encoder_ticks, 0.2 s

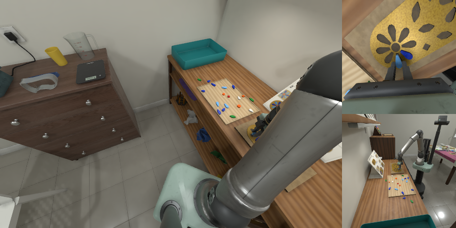R joints 0 24 -26 120 17 39 37, 436 -162 45, 0 0 -100, -96 -26 0, 18. Torso joints 420. Base. Camera -1 177 640, 52 21 -82, 38 -93 0
2047,2321,1748,3415,2241,2495,2472,18,420,0,0,2048

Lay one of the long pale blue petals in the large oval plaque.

2049,2328,1751,3417,2245,2487,2469,14,420,0,0,2048
